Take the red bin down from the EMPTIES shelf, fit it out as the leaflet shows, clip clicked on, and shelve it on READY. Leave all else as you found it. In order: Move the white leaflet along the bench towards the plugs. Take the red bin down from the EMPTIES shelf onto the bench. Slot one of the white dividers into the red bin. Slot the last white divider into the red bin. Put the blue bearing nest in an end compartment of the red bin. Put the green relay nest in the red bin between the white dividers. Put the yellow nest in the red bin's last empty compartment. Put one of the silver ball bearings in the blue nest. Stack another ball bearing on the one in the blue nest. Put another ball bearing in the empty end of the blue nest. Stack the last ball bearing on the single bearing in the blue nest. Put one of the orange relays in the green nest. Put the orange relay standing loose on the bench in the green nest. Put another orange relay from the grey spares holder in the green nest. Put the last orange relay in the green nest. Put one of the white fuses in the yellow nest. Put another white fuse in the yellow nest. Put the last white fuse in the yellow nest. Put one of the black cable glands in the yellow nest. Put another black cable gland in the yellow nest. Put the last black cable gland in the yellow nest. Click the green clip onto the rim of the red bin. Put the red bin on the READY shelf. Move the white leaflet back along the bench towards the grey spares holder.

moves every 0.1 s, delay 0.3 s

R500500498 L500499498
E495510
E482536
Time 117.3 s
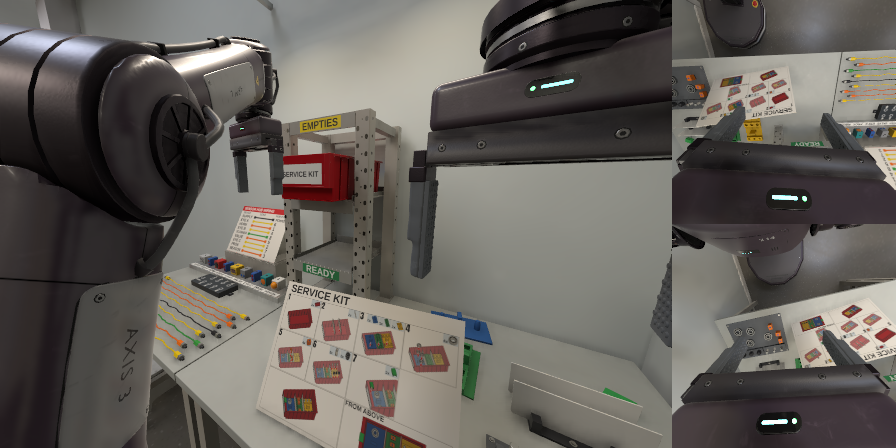C511 R528519285500600500423500563110e564496214 L461507365500600500423500564110e466494285 E540511

E466569
E453595
E449605
E454595
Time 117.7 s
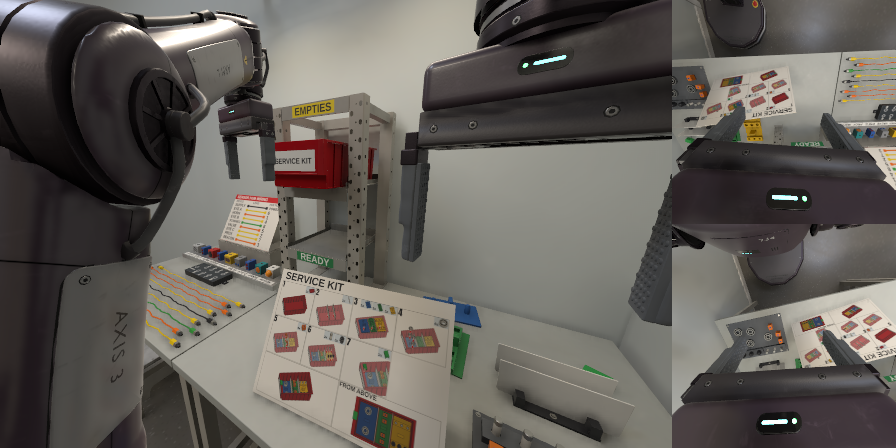C516 R526517286500600500420500560110e564494217 L455505363500600500420500561110e463492283 E537516

E468566
hold
hold
hold
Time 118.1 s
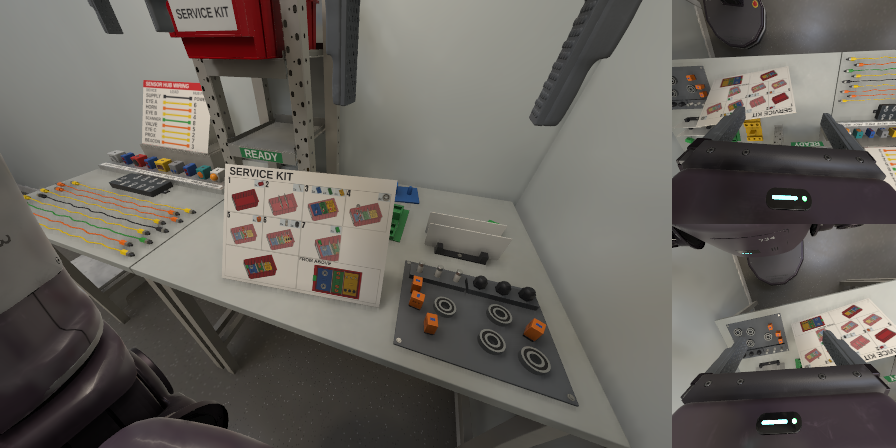C540 R513508292500600500409500542110e565485232 L428496353500600500410500543110e453483276 E525540

hold
hold
R501499498
hold
R501498498 L501498498
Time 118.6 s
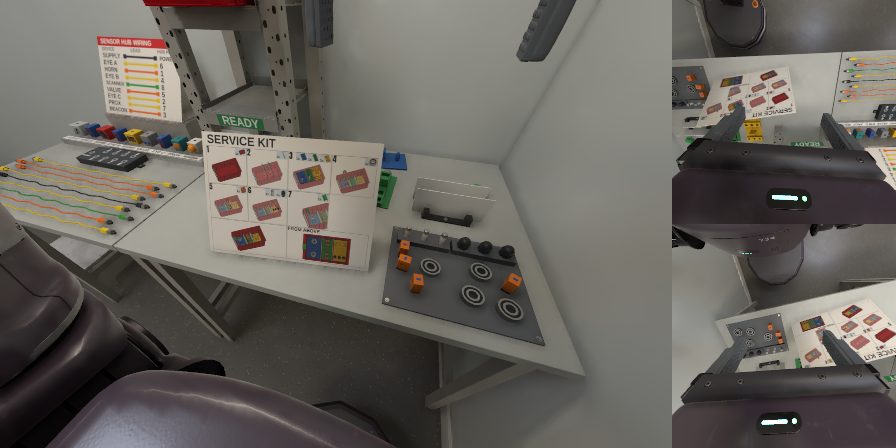C545 R511507293500600500408500539110e565483236 L423495351500600500408500539110e451481275 E523545

R501495498e499496502 L501495498e500496502
R500491499e499491501 L501490498e500491502
R500487498e499487501 L501486498e500487502
R501484498e500484502 L500483498e500484502
R501480498e500481502 L500480498e500481502
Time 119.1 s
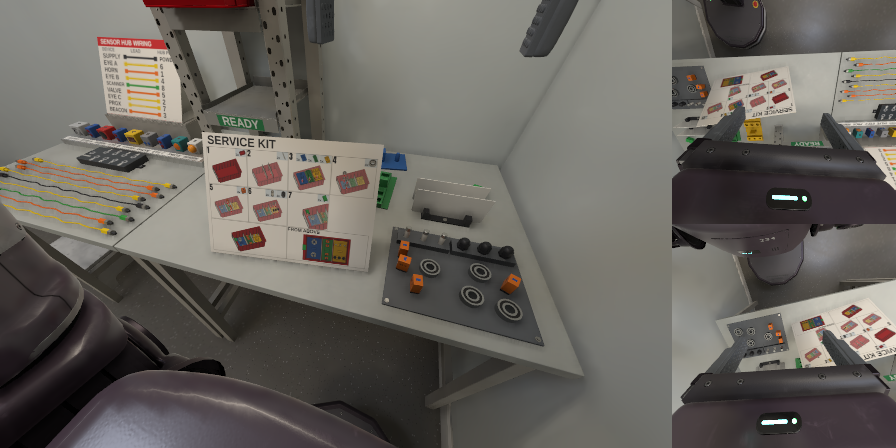C545 R511506293500600500408500539110e565484236 L423495351500600500408500539110e451482275 E523545

R501477498e500480503 L501477498e499480503
R501474498e499480503 L501473498e496481504
R500475498e499480503 L501474498e496481503
R500478498e499480502 L500479498e500480503
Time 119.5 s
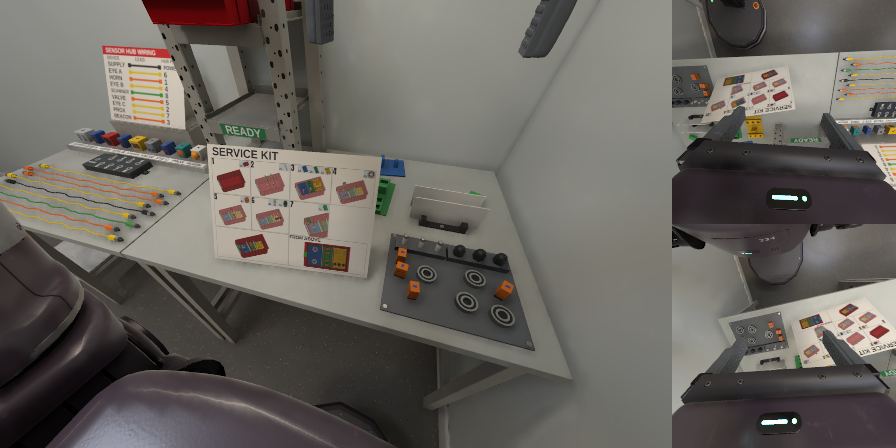C545 R511506293500600500408500539110e565485236 L423494351500600500408500539110e451483275 E523545

R501479499e499480501 L500479498e498480502
R501479499e499480501 L501478499e497480502
R501480498e500480502 L501479498e502480503
R501480498e500480502 L501480498e503480503
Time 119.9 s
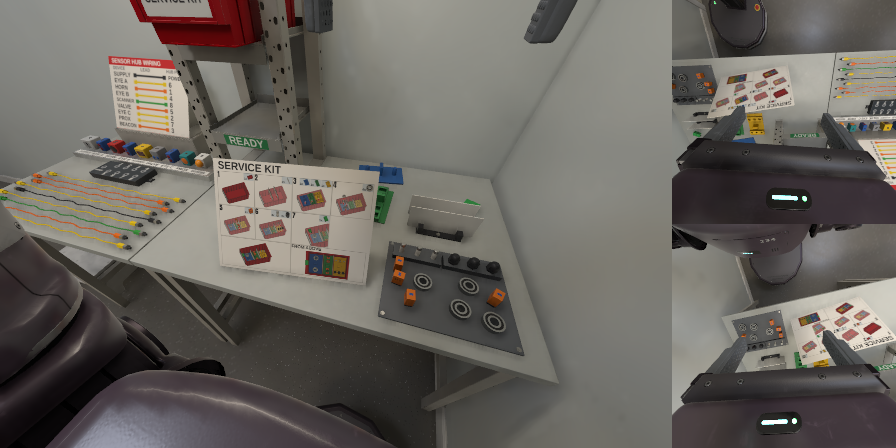C545 R511505293500600500408500539110e565485236 L423493351500600500408500539110e450483276 E523545

R501478498e500480502 L501478498e499480502
R501477498e499480502 L501477498e497480501
R500479498e500480502 L501478498e500480502
R500479498e499480502 L501479498e500480502
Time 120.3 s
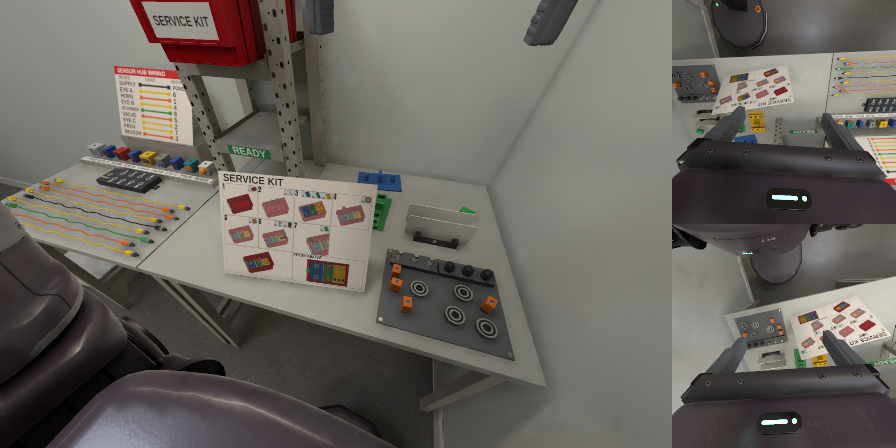C545 R511505294500600500408500539110e565485236 L423493351500600500408500539110e450483276 E523545

R501480498e500480502 L501479498e501480503
R501479498e500480502 L501478498e500480503
R501478498e499480501 L501478498e497480502
R501479498e499480501 L500479498e499481502
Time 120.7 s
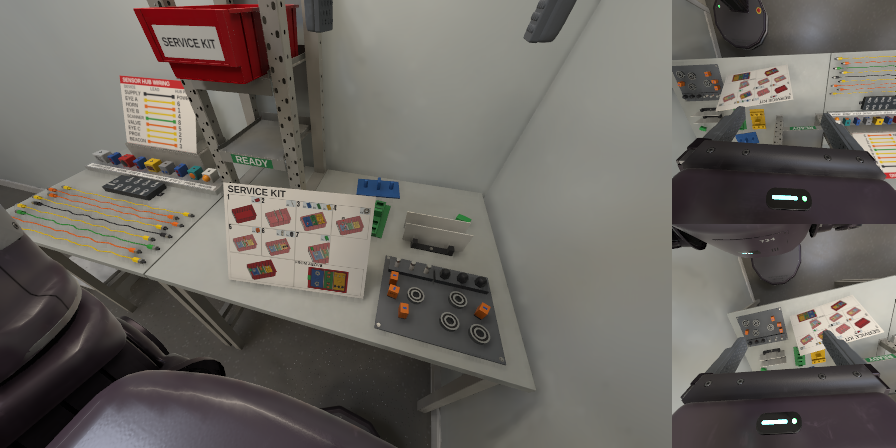C545 R511505294500600500408500539110e565485236 L423493351500600500408500539110e450483276 E523545

R500479498e499480502 L500478497e500480502
R501478498e500480502 L501478498e500480502
R501478498e500480502 L501478498e500480503
R501480498e500480502 L501479498e501480503
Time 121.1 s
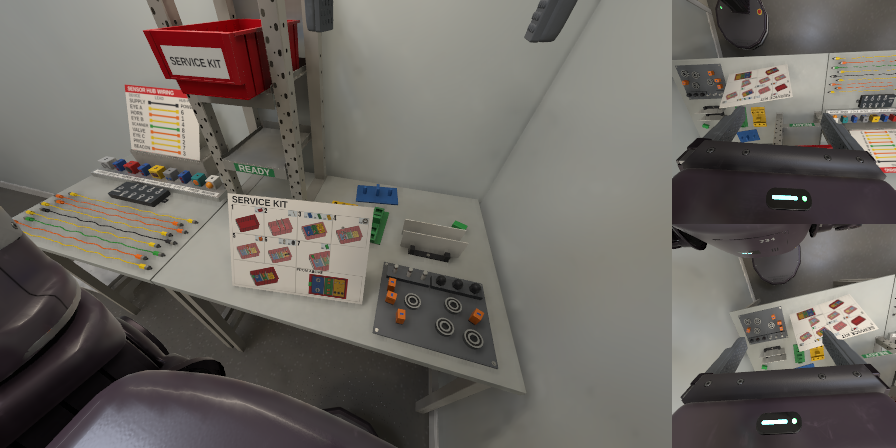C545 R511505293500600500408500539110e565485236 L423493351500600500408500539110e449483276 E523545

R501480498e500480503 L501479498e503480504
R501479498e500480502 L501479498e503480503
R501478498e499480501 L501478498e498480502
R501479497e499480502 L501478497e499480502
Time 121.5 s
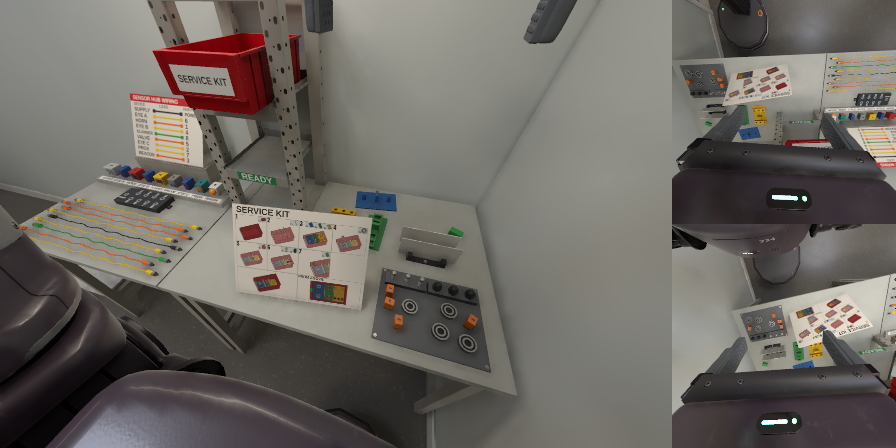C545 R511505294500600500408500539110e565485236 L423493351500600500408500539110e450483276 E523545

R500479497e500480502 L500478497e500480503
R501478498e499480502 L501478498e500480503
R501480498e499480502 L501480498e502481504
R501483498e500480501 L501483498e503480502
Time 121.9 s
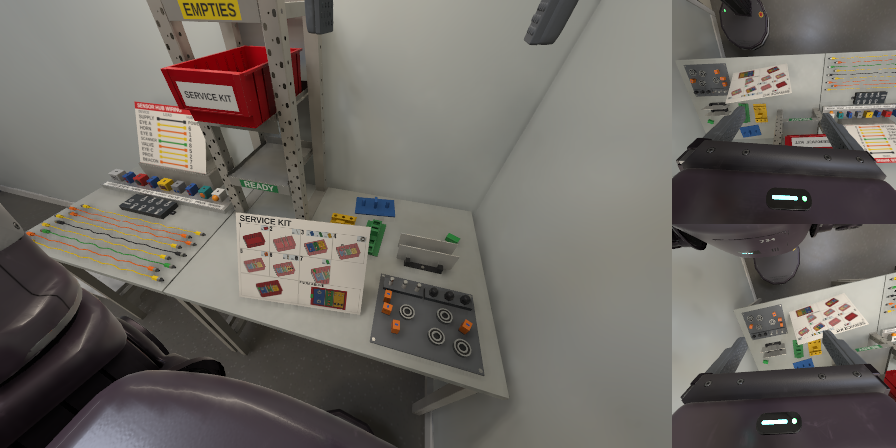C545 R511505293500600500408500539110e565485236 L423493351500600500408500539110e450483275 E523545

R501487498e500482500 L501487498e501482500
R501491498e500489501 L501491498e500489500
L501494497e500496502
hold
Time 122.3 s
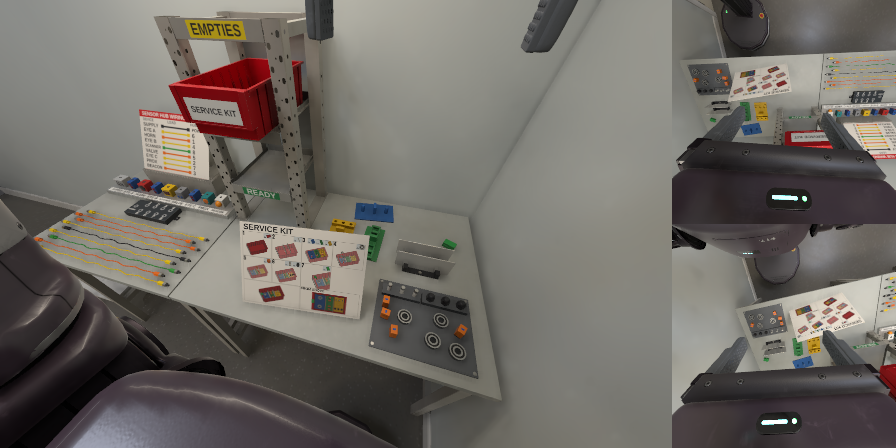C545 R511506293500600500408500539110e565485235 L423494351500600500408500539110e451482275 E523545

hold
L501499498
B500502500
B499506499
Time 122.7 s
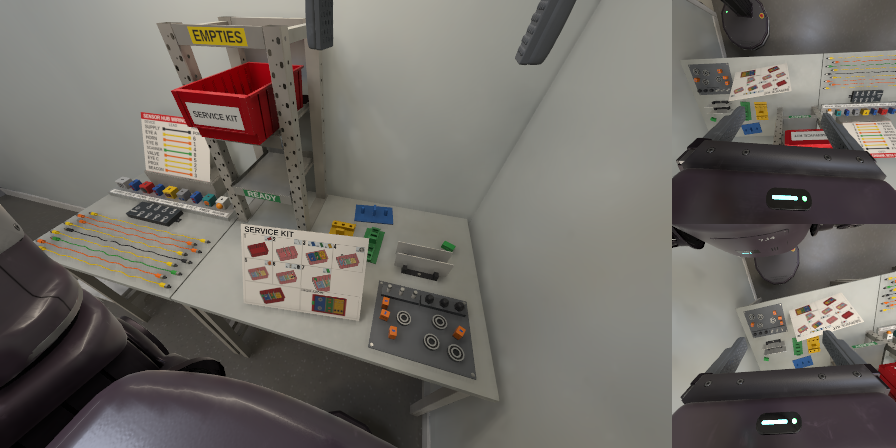C545 R511507293500600500408500539110e565483235 L423495351500600500408500539110e451481275 E523545

B499511498
B499516497
B498522497
B497528496
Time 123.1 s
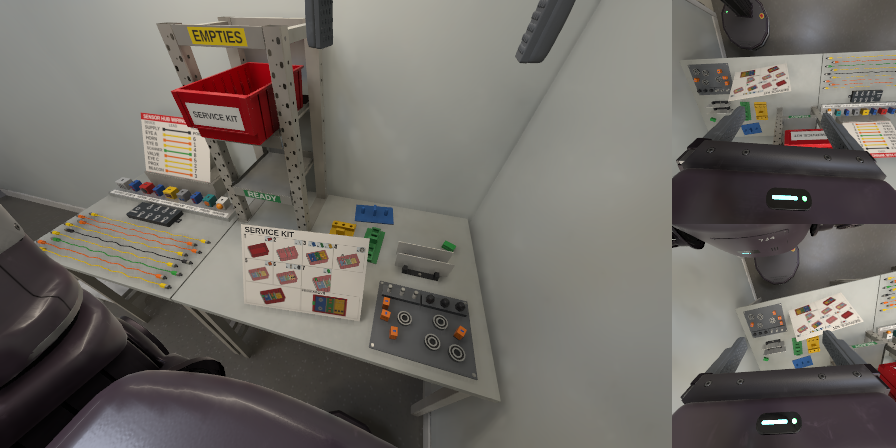C545 R511507293500600500408500539110e564483235 L423495351500600500408500539110e450481275 E523545

R497499499 B497532495
B497536495
B496540494
B496544493
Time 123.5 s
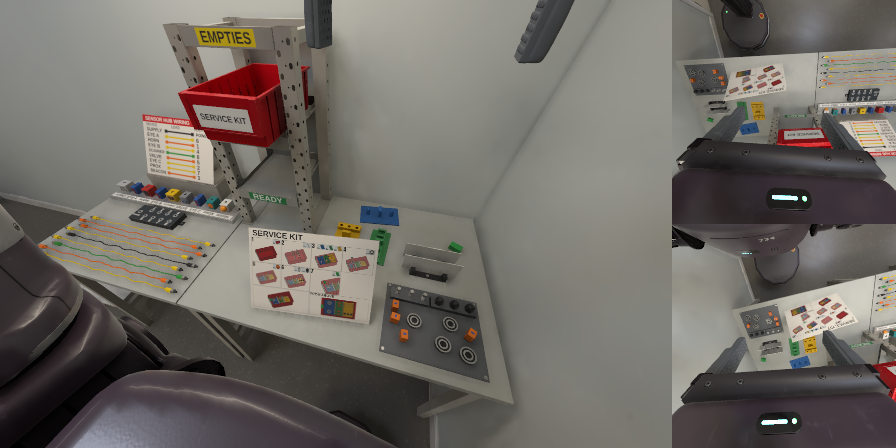C545 R511507293500600500408500539110e566483235 L423495351500600500408500539110e452481274 E523545

B496548493
B495550493
B495552492
B495554492
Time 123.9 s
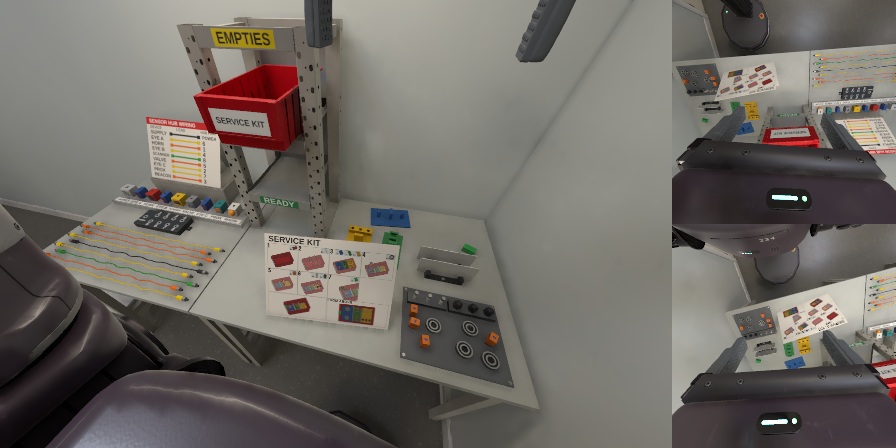C545 R511507293500600500408500539110e567483235 L423495351500600500408500539110e453481274 E523545

B495555492
B495555491
B495556491
B495556491
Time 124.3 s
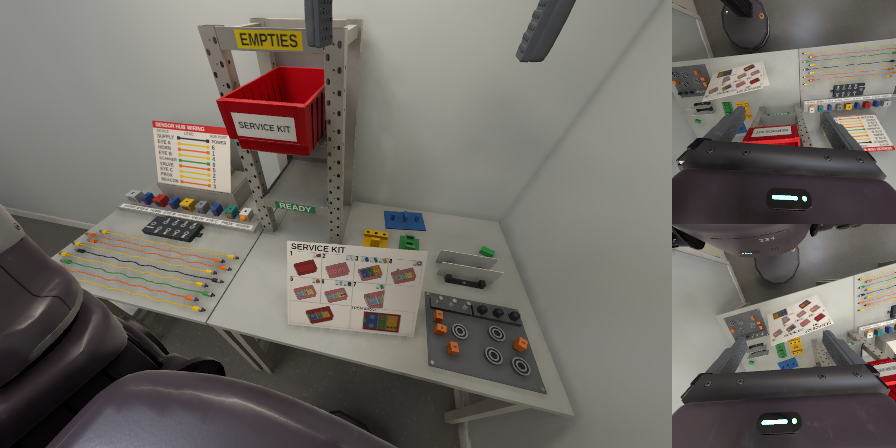C545 R511507293500600500408500539110e568483235 L423495351500600500408500539110e453481274 E523545

B495555492
B496552492
B496550493
B495548493
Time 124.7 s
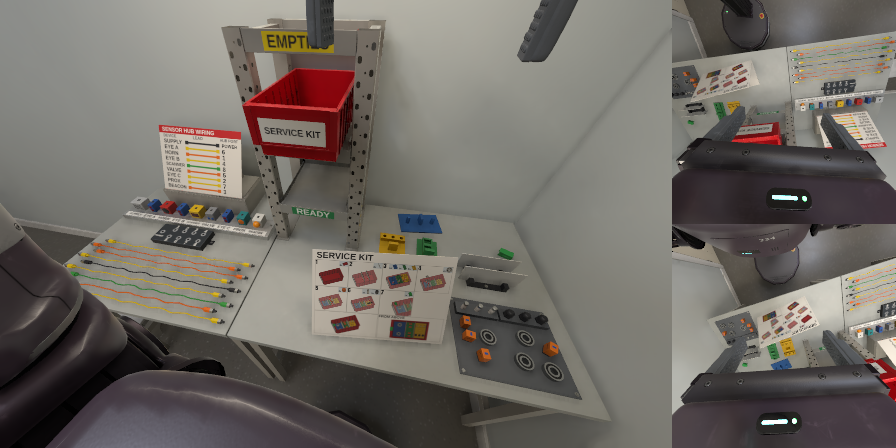C545 R511507293500600500408500539110e568483235 L423495351500600500408500539110e454481274 E523545

B495545493
B496542493
B497537494
B497533495
